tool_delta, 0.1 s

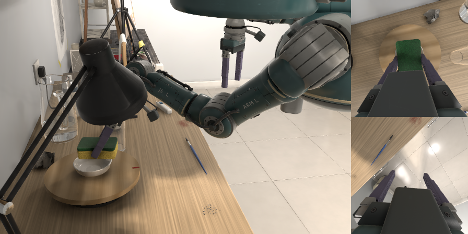R 184 365 1100, 0 100 0, 58 0 81, 80. L -198 449 807, -50 87 0, 0 0 100, 59. Camera 580, 0 41 91, 100 0 0

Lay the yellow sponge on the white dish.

R500500500500500500500 L508499522504500493499
